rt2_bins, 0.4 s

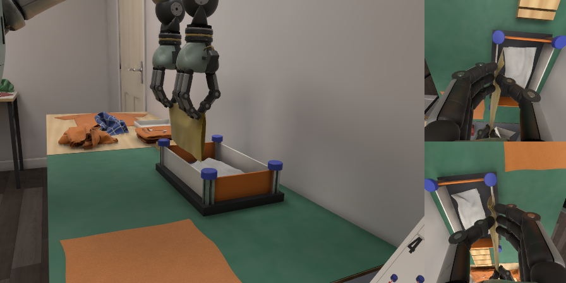R 519 -176 223, 0 1 -100, -100 0 0, 1, tips 0 -10 143, 23 7 145, 0 9 146, -23 7 146. L 520 13 222, 0 0 -100, 100 1 0, 1, tips 0 9 144, 23 -5 146, 0 -9 147, -23 -5 146. Base. Camera 223 -854 330, 43 87 -23, 90 -44 4

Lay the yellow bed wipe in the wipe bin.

0 166 128 128 128 128 128 255 128 128 128 128 128 128 128 128 128 128 128 128 166 129 128 128 128 128 255 128 128 128 128 128 128 128 128 128 128 128 128 128 128 128
